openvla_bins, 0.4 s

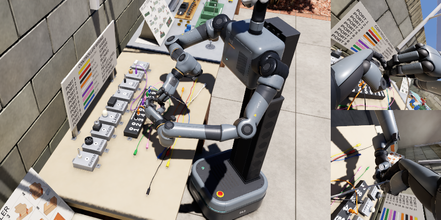R -27 -56 1746, -62 50 61, -20 65 -73, 4, tips 17 35 123, 24 55 124, 6 54 125, -13 42 57. L -44 -49 1767, 22 -67 71, 95 33 2, 3, tips 16 -31 108, 25 -57 109, 6 -45 64, -14 -43 57. Base. Camera 1361, 3 -75 -66

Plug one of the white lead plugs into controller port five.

132 125 124 128 128 128 0 128 128 128 128 128 128 128 128 128 128 128 128 119 146 120 128 128 128 27 129 131 128 129 123 128 128 130 134 128 130 133 128 128 128
